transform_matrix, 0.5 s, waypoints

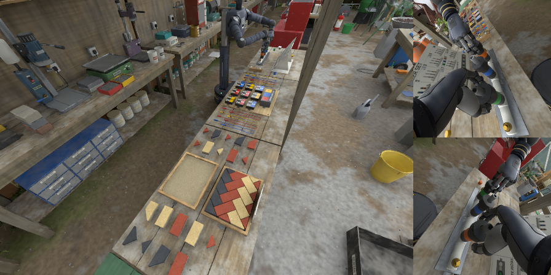R 439 -114 157, 0 -1 -100, 10 99 -1, 61, tips 15 9 124, 24 85 126, 6 85 126, -10 41 62, -22 40 55. L 440 109 157, 0 0 -100, -18 98 0, 47, tips 14 -15 124, 24 -78 125, 6 -77 126, -10 -41 59, -21 -40 54. Base. Camera 864 -2421 959, -34 60 -72, 89 45 -5
right matrix: -0.995 0.102 0.001 0.439 0.102 0.995 -0.015 -0.114 -0.002 -0.014 -1.000 0.157; gripper: 0.061; thumb: 0.015 0.009 0.124; index: 0.024 0.085 0.126; middle: 0.006 0.085 0.126; ring: -0.010 0.041 0.062; little: -0.022 0.040 0.055
left matrix: -0.984 -0.178 -0.002 0.440 -0.178 0.984 0.000 0.109 0.002 0.001 -1.000 0.157; gripper: 0.047; thumb: 0.014 -0.015 0.124; index: 0.024 -0.078 0.125; middle: 0.006 -0.077 0.126; ring: -0.010 -0.041 0.059; little: -0.021 -0.040 0.054
base: 0.000 0.000 0.000

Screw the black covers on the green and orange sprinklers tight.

right matrix: -0.565 -0.825 0.000 0.439 -0.825 0.565 -0.007 -0.113 0.006 -0.004 -1.000 0.158; gripper: 0.052; thumb: 0.015 0.014 0.124; index: 0.023 0.080 0.126; middle: 0.006 0.080 0.126; ring: -0.010 0.041 0.066; little: -0.021 0.039 0.059
left matrix: -0.984 -0.176 -0.002 0.440 -0.176 0.984 0.000 0.108 0.002 0.001 -1.000 0.158; gripper: 0.033; thumb: 0.017 -0.035 0.121; index: 0.023 -0.068 0.124; middle: 0.006 -0.068 0.124; ring: -0.011 -0.042 0.057; little: -0.021 -0.041 0.051
